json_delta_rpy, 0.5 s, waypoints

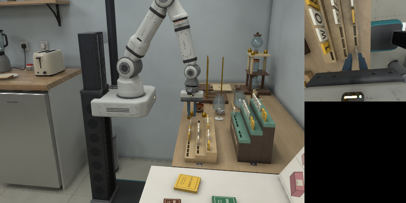R 399 -73 78, 1 0 -100, -100 0 -1, 18. Base. Camera 445 -1396 577, -18 93 -31, 98 18 -3

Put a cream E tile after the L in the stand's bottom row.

{"arm": {"position": {"x": -3.7, "y": 0.3, "z": -33.4}, "rotation": {"roll": 0.0, "pitch": 0.1, "yaw": -0.1}}, "base": {"forward": 0.2, "left": 0.0, "turn_left": 0.0}}
